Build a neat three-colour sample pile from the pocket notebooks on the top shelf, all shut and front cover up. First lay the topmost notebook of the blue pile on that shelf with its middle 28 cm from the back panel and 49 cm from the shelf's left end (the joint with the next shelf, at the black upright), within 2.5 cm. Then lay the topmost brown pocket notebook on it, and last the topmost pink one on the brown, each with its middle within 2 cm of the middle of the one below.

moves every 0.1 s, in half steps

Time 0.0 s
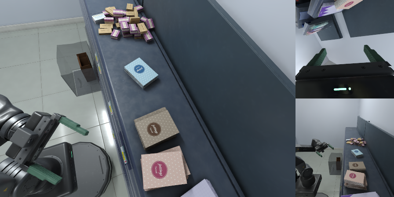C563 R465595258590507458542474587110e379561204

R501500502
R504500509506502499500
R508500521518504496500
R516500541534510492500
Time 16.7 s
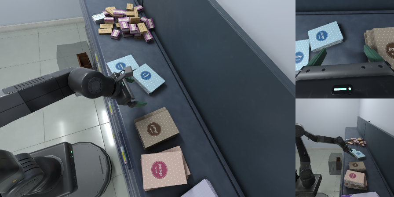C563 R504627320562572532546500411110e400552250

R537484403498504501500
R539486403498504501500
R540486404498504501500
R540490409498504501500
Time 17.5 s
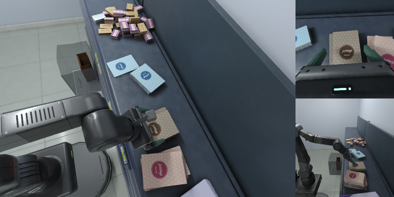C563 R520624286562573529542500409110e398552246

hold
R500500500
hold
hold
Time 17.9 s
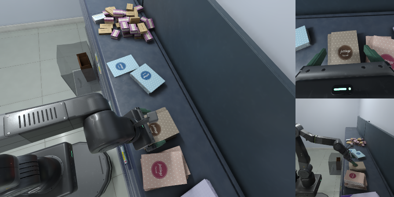C563 R520624286562573528542500409110e399552246

hold
R498500501
R496500502
hold
R498500501
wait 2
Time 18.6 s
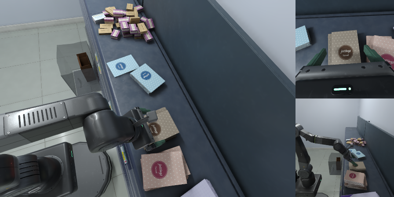C563 R520624286562573528542500409110e399552246

R506512504
R515526508
R521536510
R521538510
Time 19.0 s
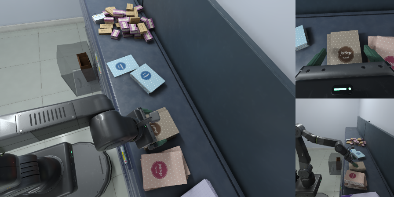C563 R523629288562573528542500409110e403552249

R514530506
R509520504
R503508501
hold
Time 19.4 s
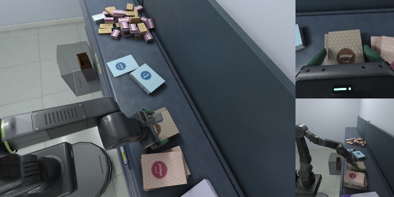C563 R525634289562573528542500409110e407553251

hold
hold
R498500501500500500491
hold
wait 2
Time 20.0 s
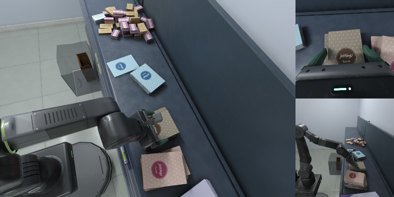C563 R525634289562573528542500409104e407553251

hold
hold
R499496498
R497484504500500500496
R493472513
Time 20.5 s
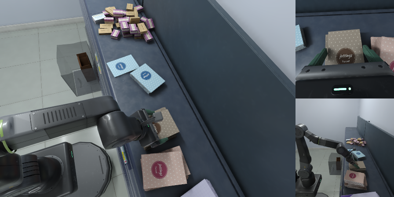C563 R525632290562573528542500409104e407553250

R478472542
R465478573500498500500
R455488594502496499500
R451496600502494499500
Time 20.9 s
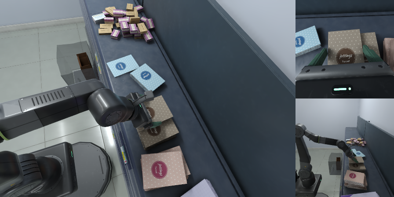C563 R517628306562573529543500410104e404553251

R451502600
R451504600500496500500
R452506602500494500500
R452506602500494500500
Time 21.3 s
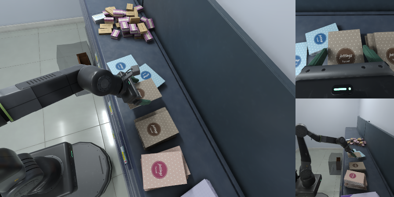C563 R507629328561573531546499411104e405553255

R451510600500494500500
R451510600
R451512600503496501500
R453514599503496501500
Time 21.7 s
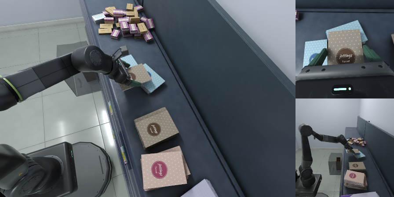C563 R496632350560573533549499413104e407554264

R452516597500496500500
R454518596500494500500
R456524591
R460526582
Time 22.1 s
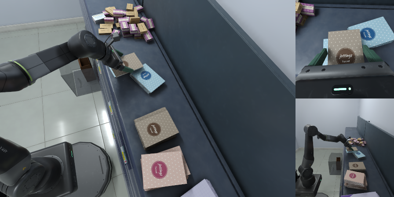C563 R486637371559573534551499414104e409558277

R471526559500498500500
R483524533
R492514511502498499500
hold
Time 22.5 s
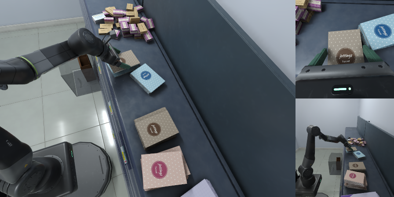C563 R483641378559573535552499414104e409560284

hold
hold
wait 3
R502496495
hold
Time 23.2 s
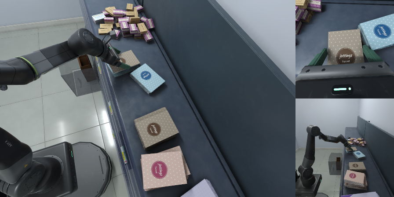C563 R483641378559573535552499414104e409560284

R500498496
hold
hold
R499508498
R498518496
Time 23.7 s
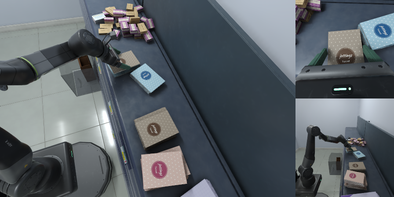C563 R483643378559573535552499414104e410560284

R500524496
R500524496
R501520497
R499514498
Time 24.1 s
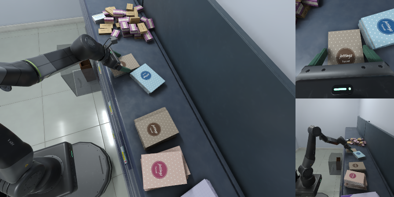C563 R483648377559573535552499414104e411561286

hold
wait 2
R500500496500500500510
hold
hold
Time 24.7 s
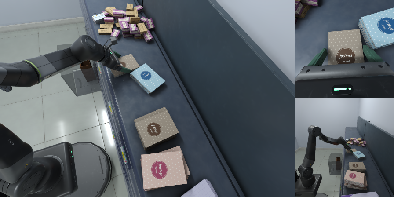C563 R483648377559573535552500414110e411562286

R499500498
R499490498
R500476496
R505460478
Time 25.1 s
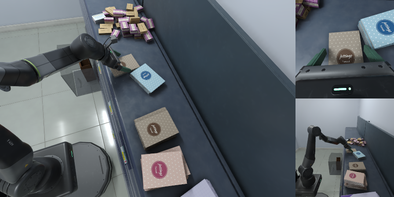C563 R483645377559573535552500414110e410561285

R514452448500506500500
R523454420500510500500
R527462402500510500500
R528468395500510500500
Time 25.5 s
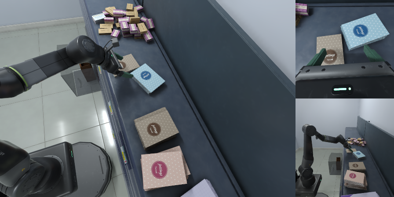C563 R489636359561573532546500411110e408557273

R530472394500512500500
R532476393500514500500
R531478391500514500500
R531480391498512501500
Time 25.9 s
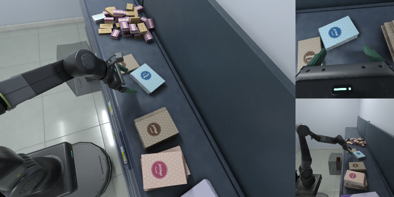C563 R495631336563573526538500408110e404553259

R531480391498512501500
R532482393500512500500
R532482393500512500500
R533484392500512500500
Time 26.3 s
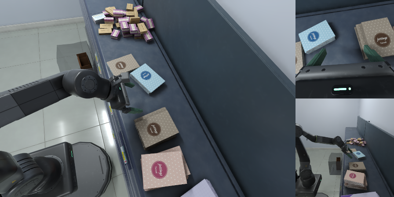C563 R502627313565573521530500405110e398552248

R533484392499512498500
R532484393497512499500
R532486393498512501500
R533488392500512500500
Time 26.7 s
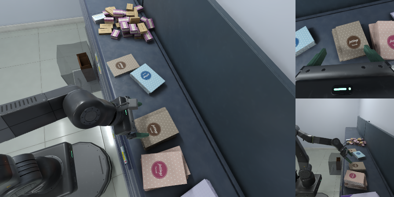C563 R510625290566573515522500402110e393552243

R534488394500512500500
R534488394500512500500
R536490393497510499500
R538492396497510499500
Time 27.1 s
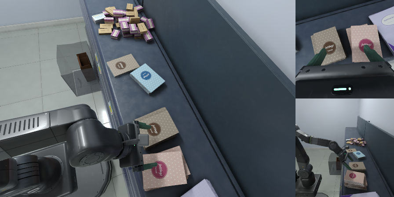C563 R517622266567573510515500401110e391552243

R536494402500508500500
R532500420500506500500
R526504445
R516504470498504501500
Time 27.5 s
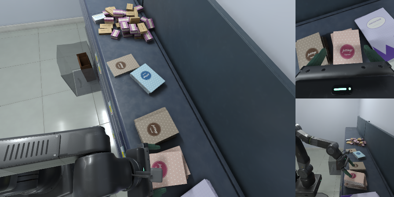C563 R524623251568573508511500401110e395552245

R507502487
hold
R498498501499500498500
hold
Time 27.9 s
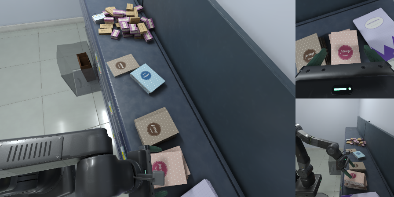C563 R524623250568573507510500401110e396552245

hold
R508514503
R518528505
R522536505
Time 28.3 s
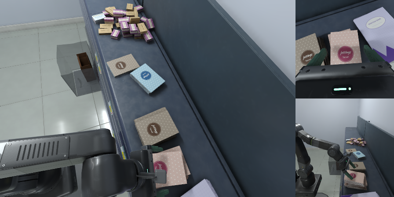C563 R527627251568573507510500401110e399552245

R521536503
R514528502
R510520502
R503510501
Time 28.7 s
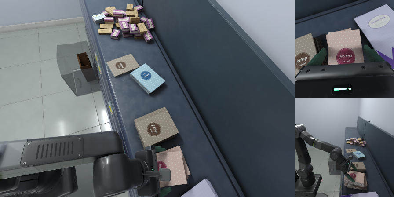C563 R530632251568573507510500401110e405552247

hold
hold
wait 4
R499500503
hold
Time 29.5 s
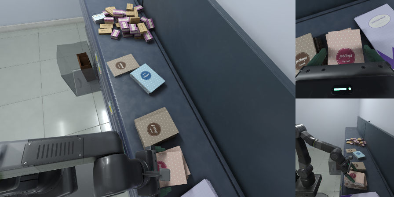C563 R530632252568573507510500401110e405553247

hold
R498498501
hold
R498498501500500500491
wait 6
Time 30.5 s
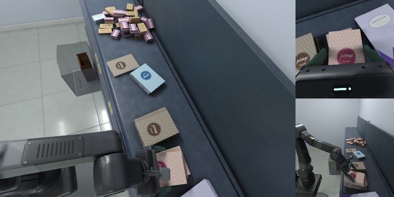C563 R530632252568573507510500401110e405553247

hold
hold
hold
R498492501500500500496
R496478506
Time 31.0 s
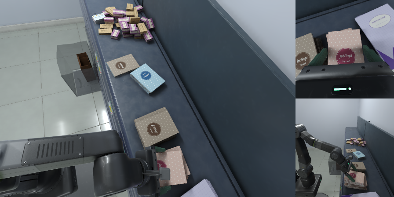C563 R530632252568573507510500401104e405553247

R489472528500498500500
R477476561500494500500
R466484588500490500500
R461490602500488500500
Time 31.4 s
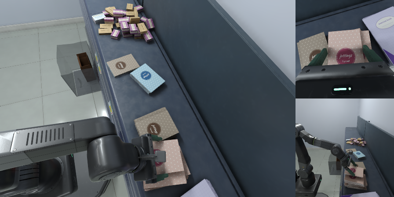C563 R525627264567573509514499401104e400552246

R460498605500488500500
R461500606502488499500
R461502606502488499500
R463502605500488500500
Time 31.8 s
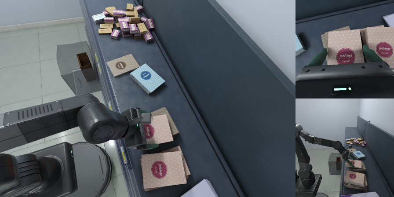C563 R517627286567573515522499403104e398552246

R463504605501486502500
R461506606503486501500
R460506605502488499500
R460506605500488500500
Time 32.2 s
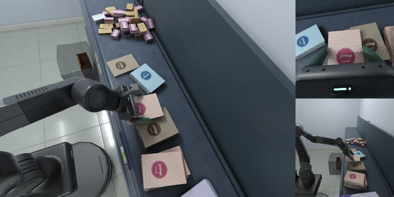C563 R508628309565573521531499405104e400552249

R463508605500488500500
R463510605501488502500
R462510604503488501500
R462510604502488499500
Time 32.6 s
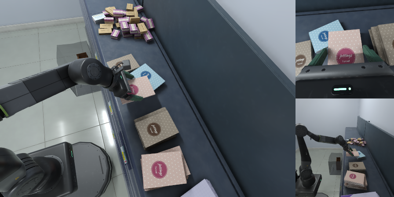C563 R500630332563573526539499408104e404553256

R462512604500488500500
R462512604500490500500
R461512602500490500500
R461514602501490502500
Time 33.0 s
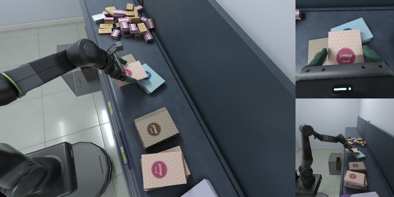C563 R492633355561573530546499411104e407555268

R464518598503490501500
R466522593502492499500
R472522574502494499500
R481522547500496500500
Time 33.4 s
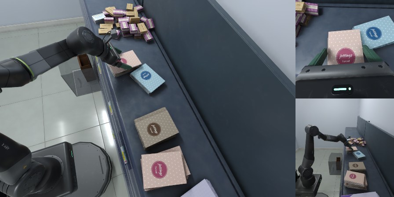C563 R484638375559573534551499414104e409559281

R491516522
R496506506
hold
hold
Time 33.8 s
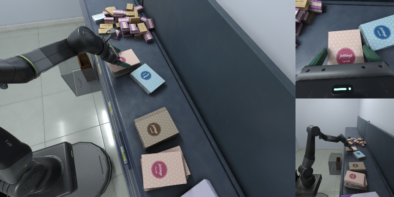C563 R483640378559573534551499414104e409560284

hold
hold
R500498496
R501498493
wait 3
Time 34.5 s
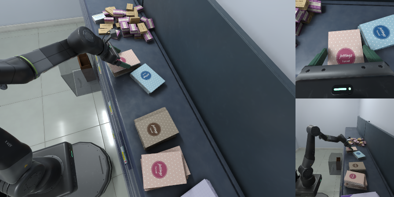C563 R483640378559573534551499414104e409560284

R498506496
R500516496502498499500
R500522496
R500522496
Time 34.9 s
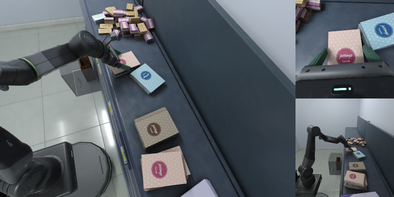C563 R483644378559573535552500415104e410561284

R500518496
R500514496
hold
hold
R499500498500500500510
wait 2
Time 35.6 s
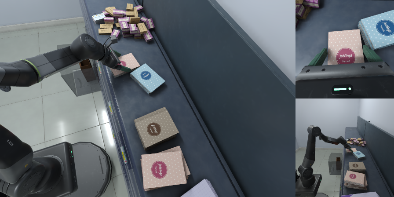C563 R483646377559573536552500415104e410561286

hold
hold
hold
R498496496
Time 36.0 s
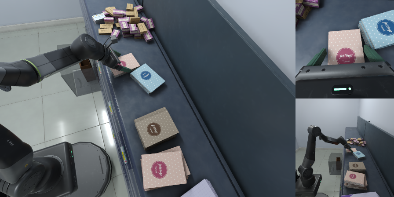C563 R483647378559573535552500415110e410561286

R498486496
R498474496
R488458490
R476444483
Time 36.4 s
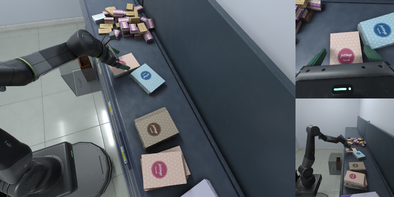C563 R482640376559573535552500415110e409560283

R460436473
R450436467
R445446465
R447460466
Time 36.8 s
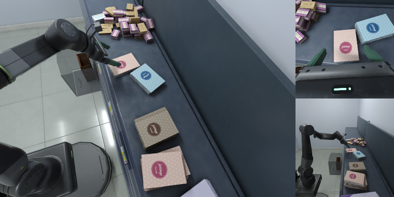C563 R471628370559573536552500415110e403556271

R462480472
R476494483
R489502492
hold
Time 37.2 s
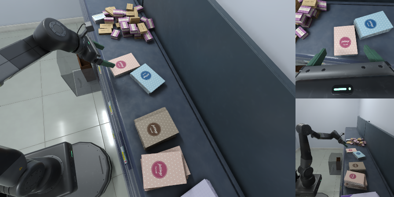C563 R466626367559573535552500415110e400554266

hold
R501500497
hold
hold
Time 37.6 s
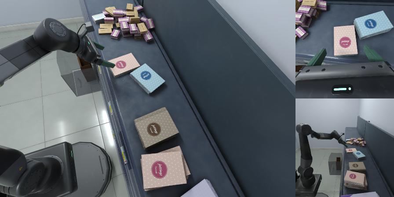C563 R466626367559573535552500415110e400554266

hold
hold
hold
hold
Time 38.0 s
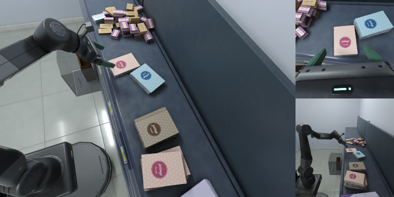C563 R466626367559573535552500415110e400554266

done
